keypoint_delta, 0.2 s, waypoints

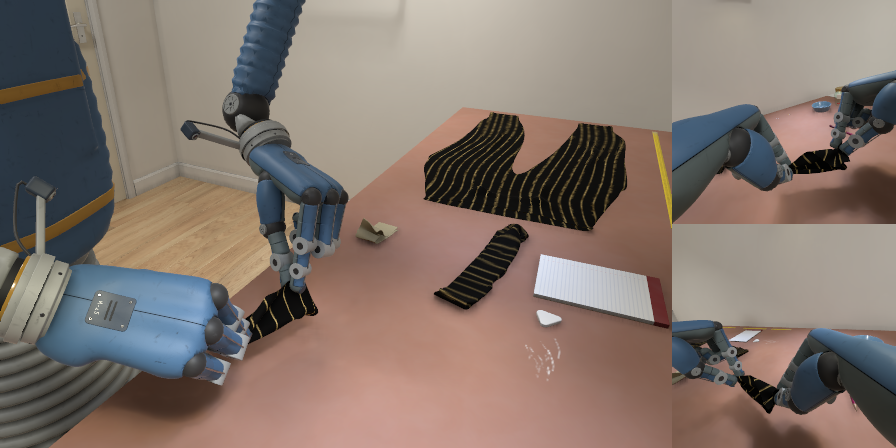R -137 424 501, 33 77 55, 92 -14 -36, 0, tips 26 60 199, 30 84 201, 11 72 101, -19 69 90. L -62 421 635, -1 89 -45, -80 26 54, 0, tips 25 -61 198, 31 -84 200, 11 -72 101, -18 -69 90. Camera 521, 0 46 89, 100 0 0

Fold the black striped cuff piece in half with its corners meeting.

R495503488504493508504493508t501521493i504481494m500500500r500500500 L500501500t502484495i502516494m500501500r500500500
